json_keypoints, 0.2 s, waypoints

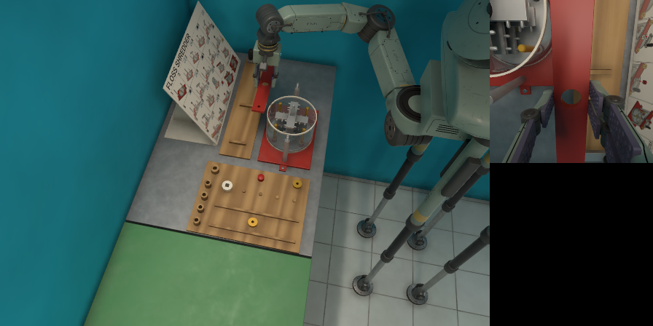R 680 -170 944, 0 5 -100, 100 0 0, 42. Base. Camera 534 832 2009, 11 -52 -84, -98 -21 0
{"arm": {"points": [679.8, -175.8, 1064.0, 648.8, -170.2, 944.2, 710.5, -170.3, 944.1]}, "base": [0.0, 0.0, 0.000]}

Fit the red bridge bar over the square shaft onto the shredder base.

{"arm": {"points": [652.0, -148.1, 1088.9, 624.8, -143.6, 969.0, 678.3, -143.7, 968.8]}, "base": [0.1, -0.1, 0.000]}
